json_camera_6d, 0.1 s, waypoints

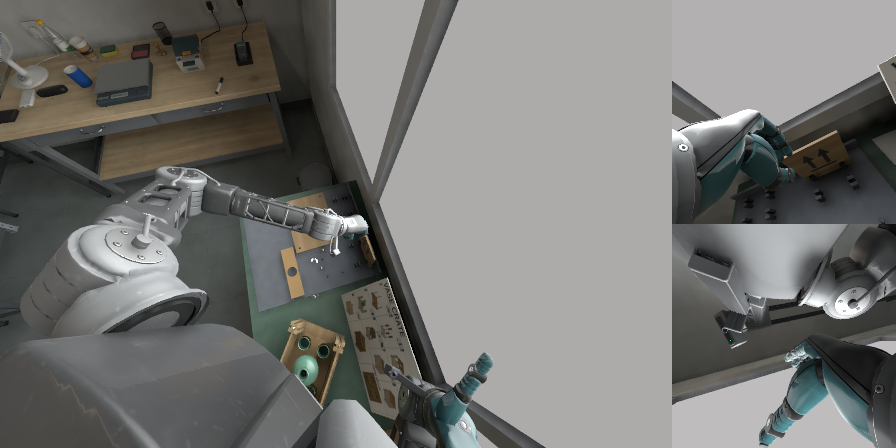R 181 207 249, 33 -83 -45, -31 35 -88, 96, tips 15 -12 123, 21 106 124, 4 106 125, -13 107 122. L 71 43 821, 5 35 94, -91 40 -10, 17, tips 15 -31 124, 24 -62 125, 6 -63 125, -10 -40 66. Base. Head 45 69. Camera 1013, 0 -36 -93
{"right": {"position": [0.181, 0.207, 0.249], "rotation": [-0.892, -0.428, 0.148, -0.313, 0.349, -0.883], "gripper": 0.096, "thumb": [0.015, -0.012, 0.123], "index": [0.021, 0.106, 0.124], "middle": [0.004, 0.106, 0.125], "ring": [-0.013, 0.107, 0.122]}, "left": {"position": [0.071, 0.043, 0.821], "rotation": [0.409, 0.848, -0.338, -0.911, 0.399, -0.102], "gripper": 0.017, "thumb": [0.015, -0.031, 0.124], "index": [0.024, -0.062, 0.125], "middle": [0.006, -0.063, 0.125], "ring": [-0.010, -0.040, 0.066]}, "base": [0.000, 0.000, 0.000], "head": [0.784, 1.200]}

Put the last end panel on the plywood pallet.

{"right": {"position": [0.181, 0.207, 0.249], "rotation": [-0.892, -0.427, 0.145, -0.307, 0.338, -0.890], "gripper": 0.096, "thumb": [0.015, -0.012, 0.123], "index": [0.021, 0.106, 0.124], "middle": [0.004, 0.106, 0.125], "ring": [-0.013, 0.107, 0.122]}, "left": {"position": [0.081, 0.044, 0.823], "rotation": [0.409, 0.847, -0.339, -0.912, 0.396, -0.110], "gripper": 0.020, "thumb": [0.015, -0.029, 0.124], "index": [0.024, -0.065, 0.125], "middle": [0.006, -0.066, 0.125], "ring": [-0.010, -0.041, 0.065]}, "base": [0.000, 0.000, 0.000], "head": [0.765, 1.198]}
